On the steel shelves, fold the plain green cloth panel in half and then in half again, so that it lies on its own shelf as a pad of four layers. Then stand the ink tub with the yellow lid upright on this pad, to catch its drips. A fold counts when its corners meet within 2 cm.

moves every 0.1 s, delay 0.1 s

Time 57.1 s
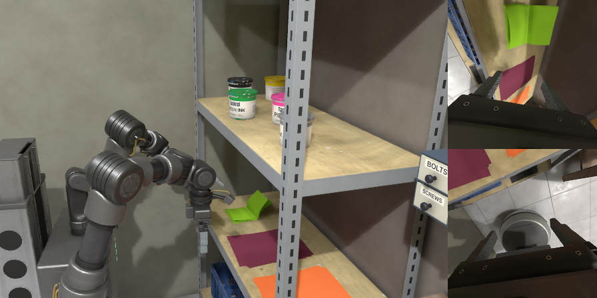C519 R479671529500600500514500401110e433594473 L487674621574566490566425500090e417596580

L457516527504508517500e507500516
L460516525505507516506e504500514
L468514520505506513500e502499511
L477510514504504510500
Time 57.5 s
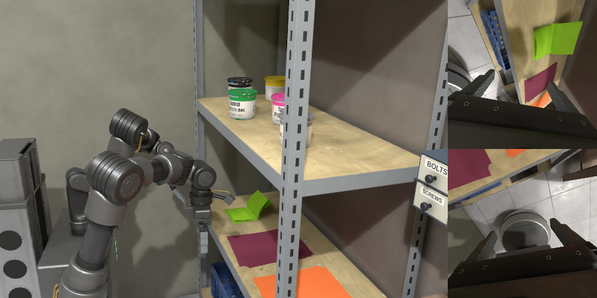C519 R479671529500600500514500401110e433594473 L470681632557581488581442488110e419596586

L488506507
L496502503
hold
hold
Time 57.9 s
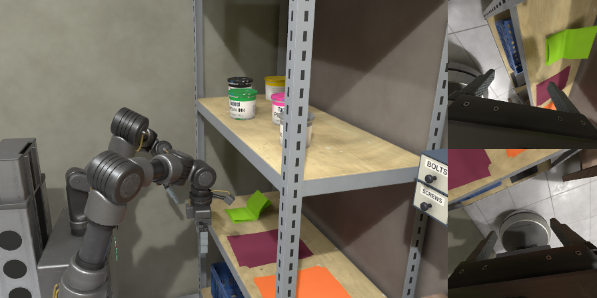C519 R479671529500600500514500401110e433594473 L464684635549586489585449483110e419596588

hold
R500498500 L500498500
R500494500e500495500 L500494500e500495500
R500490500e500490500 L500490500e500490501
R500487500e501485500 L500487500e501485501
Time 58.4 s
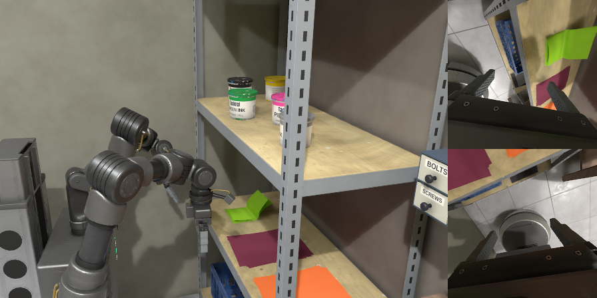C519 R479670529500600500514500401110e432593473 L464683636549586489585450483110e419595587

R500484500e501483500 L499484500e501483501
R500480500e500480500 L499480500e500480500
R500477500e499479500 L500476500e499479499
R500473500e497478500 L500473500e497478498
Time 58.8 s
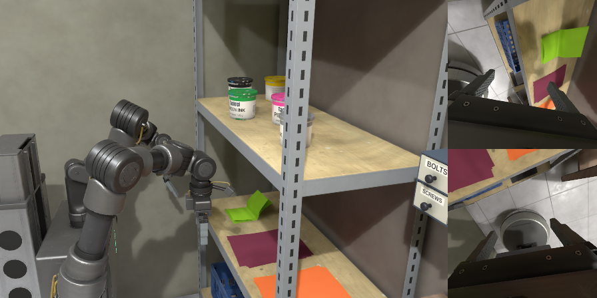C519 R479662529500600500514500401110e432586473 L464676636549586489585450483110e419588587

R500474500e498478500 L500475500e498478499
R499477500e499478500 L500477500e499478500
R500479500e500479500 L501479500e500479501
R500479500e500479500 L500479500e500479500
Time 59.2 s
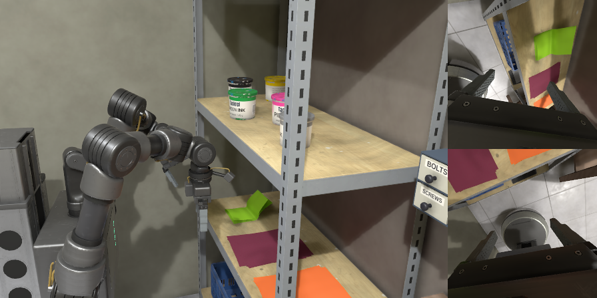C519 R479652529500600500514500401110e432577474 L464665636549586489585450483110e418579587

R500481500e501480500 L500481500e501480501
R500480500e500479500 L500480500e501479500
R500478500e499478500 L500478500e500478500
R500478500e500478500 L500478500e500478500
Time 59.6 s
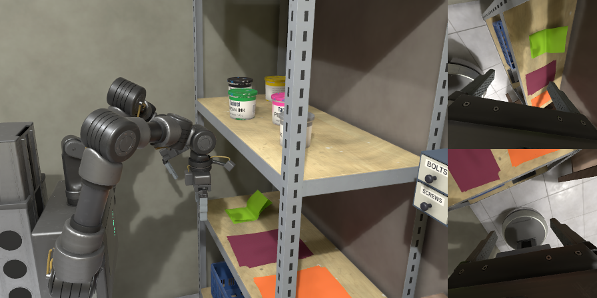C519 R479643529500600500514500401110e432568474 L464656636549586489585450483110e418570587

R500478500e500478500 L500478500e500478500
R500480500e501479499 L500479500e501479500
R500478500e500479499 L500478500e500479500
R500479499e500479500 L500479499e500479500
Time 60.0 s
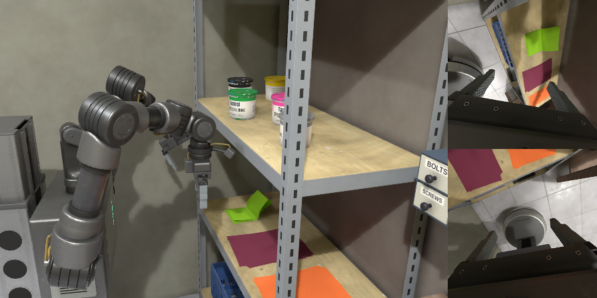C519 R479634529500600500514500401110e432558474 L464647636549586489585450483110e419561587

R500479500e500478500 L500479499e500479500
R500478500e500478500 L500478500e500478500
R500478500e500478500 L500478500e500478501
R499478500e500478500 L500478500e500478501
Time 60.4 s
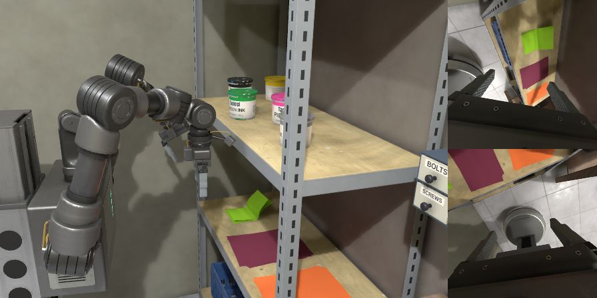C519 R479625529500600500514500401110e432549474 L464638636549586489585450483110e418552587

R499478500e500478500 L500478500e500478500
R500479500e500479500 L500479500e500479501
R500479500e500479500 L500479500e500479500
R500480500e501479500 L500480500e501479501
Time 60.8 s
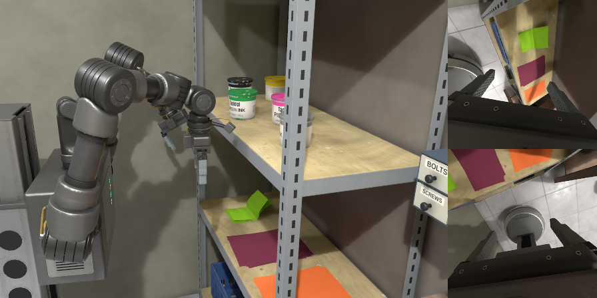C519 R479615529500600500514500401110e432540474 L464628636549586489585450483110e418542587

R500478500e500478500 L500478500e500478500
R500478500e500478500 L499478500e500478500
R500478500e500478500 L499478500e500479500
R500478499e500479500 L500478500e500479500
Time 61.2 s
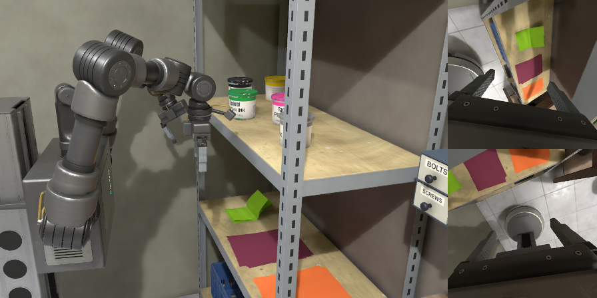C519 R479606529500600500514500401110e432531474 L464619636549586489585450483110e418533587

R500479500e500479500 L501479500e500479500
R500479500e500479500 L500479500e500479500
R500480500e501479500 L500480500e500479501
R500480500e500479500 L500480500e500479501
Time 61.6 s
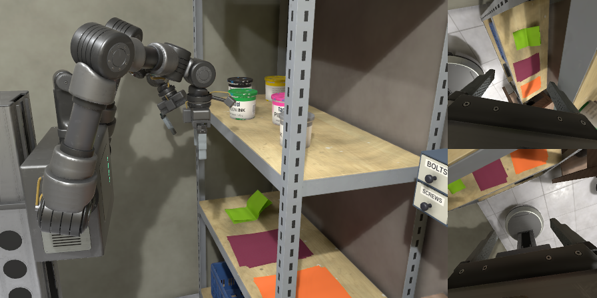C519 R479597529500600500514500401110e432522474 L464610636549586489585450483110e419524587

R500480500e501479500 L500480500e501479501
R500483500e502480499 L500483500e503480502
R500487500e503483499 L500487500e503483502
R500492500e501489499 L500491499e502489501
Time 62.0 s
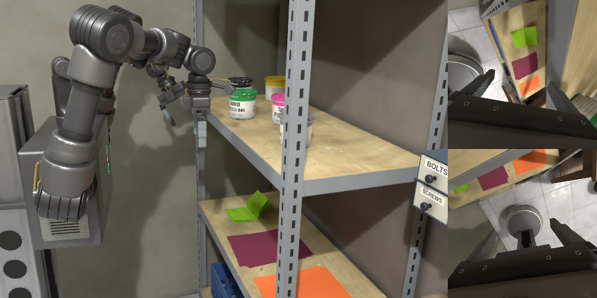C519 R479589529500600500514500401110e432513474 L464602636549586489585450483110e419515587

R500495500e500495500 Le500495500
hold
hold
hold
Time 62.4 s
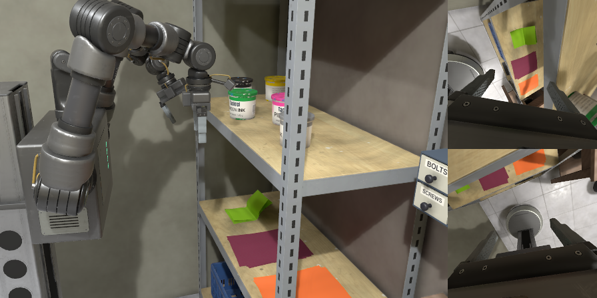C519 R479587529500600500514500401110e433510473 L464600635549586489585450483110e420512588

L502490502502500503500
L506481503505499506500
R500500499 L512472505508497509500e496502476
L517465507510497512500e488498481
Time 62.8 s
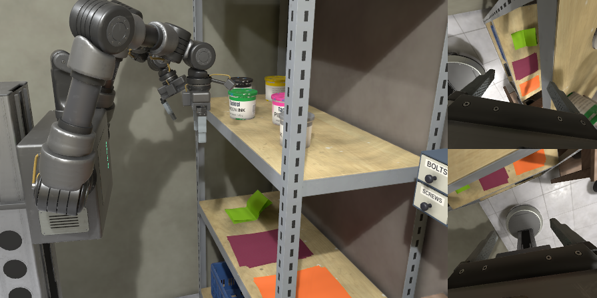C519 R479587529500600500514500401110e433510473 L465596636545589492587454482110e420513584

L522460509511497513500e487497490
L527459511513497513500e498500495
L532461512513497513500e513505500
L535462511513498513500e527510506
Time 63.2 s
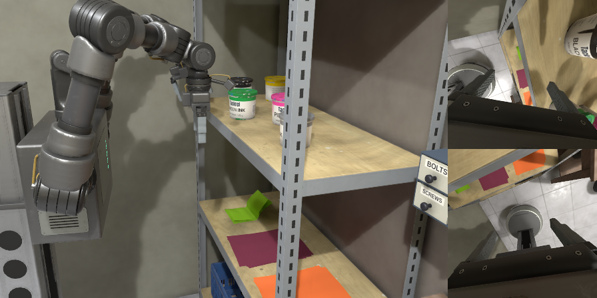C519 R479587529500600500514500401110e433510473 L474581640529595509594474480110e416513579

L537465511513500512500e533512514
L538467513513500512500e532512524
L540471513514500511500e529512531
L544475513515500509500
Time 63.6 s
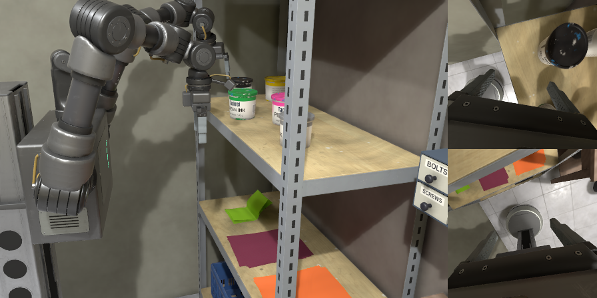C519 R479587528500600500514500401110e433510473 L489565644511595529598495478110e428517585

L549483511516500506500
L552491509516500503500
L554500507517501501500
L553507506517500498500
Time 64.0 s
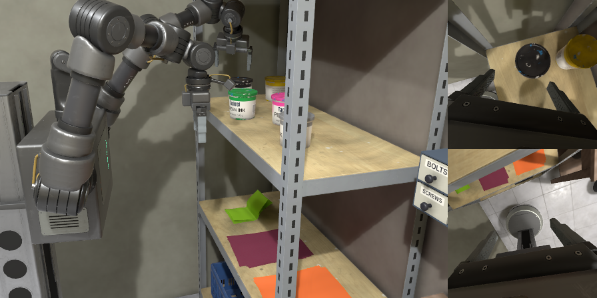C519 R479587529500600500514500401110e433510473 L509557648502587550598509480110e443525595

L552513504517499495500
L552518503517499494500
L548522501516499493500e533540496
L545524501515499492500
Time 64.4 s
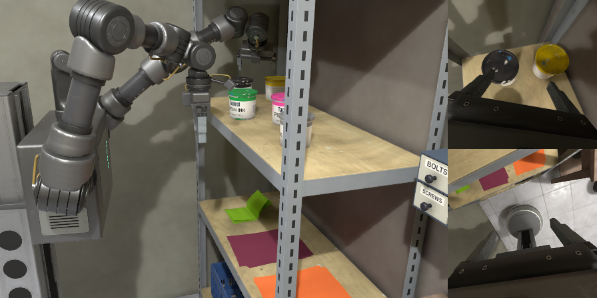C519 R479587529500600500514500401110e433510473 L531561649505572569598508484110e458540594

L534521501512499493500
L524516499509499495500
L512507500
L504502500
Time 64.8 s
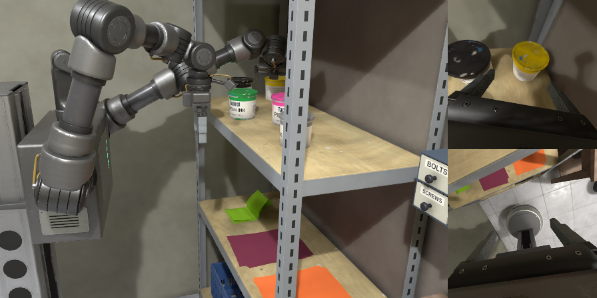C519 R479587529500600500514500401110e433510473 L546569648510559580599501487110e468554593

hold
hold
L502503508500502500500
L504506516500504500500
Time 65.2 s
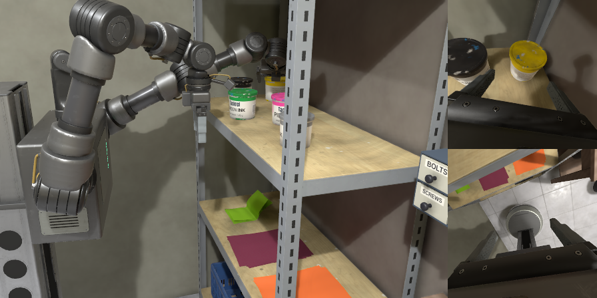C519 R479587529500600500514500401110e433510473 L547570648511558581599500487110e468555593

L505509523500505500500
L505511525500505500500
L505513524500504500500
L505514523
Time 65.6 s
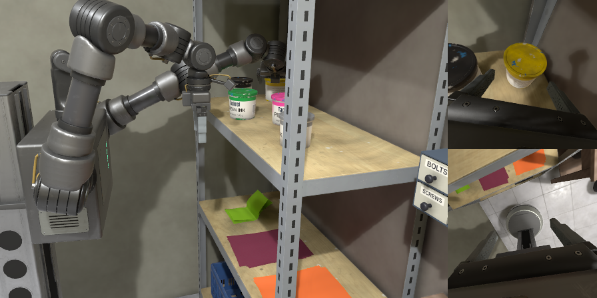C519 R479587529500600500514500401110e433510473 L549574657516558580598500481110e469556596

L505515523
L505515523500501500500
L504514521
L503512517
